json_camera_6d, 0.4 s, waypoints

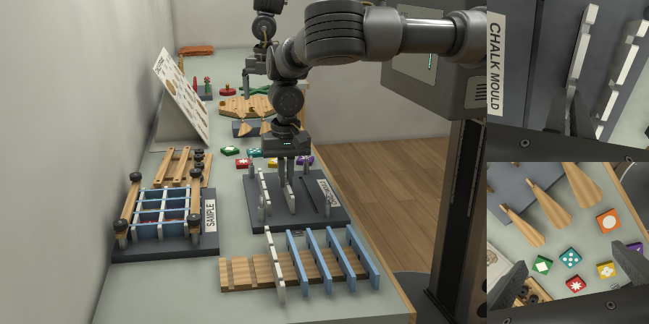R 68 -202 1451, 4 92 39, 94 10 -33, 110. L 102 47 1137, 4 92 38, -100 7 -6, 7. Base. Camera 1304, -4 -92 -39
{"right": {"position": [0.068, -0.202, 1.451], "rotation": [0.345, -0.375, 0.860, 0.938, 0.103, -0.332], "gripper": 0.110}, "left": {"position": [0.102, 0.047, 1.137], "rotation": [0.078, 0.381, -0.921, -0.996, 0.066, -0.057], "gripper": 0.007}, "base": [0.000, 0.000, 0.000]}

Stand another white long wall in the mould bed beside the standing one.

{"right": {"position": [0.068, -0.202, 1.451], "rotation": [0.345, -0.375, 0.860, 0.938, 0.104, -0.331], "gripper": 0.110}, "left": {"position": [0.103, 0.056, 1.140], "rotation": [0.078, 0.388, -0.918, -0.996, 0.063, -0.058], "gripper": 0.000}, "base": [0.000, 0.000, 0.001]}
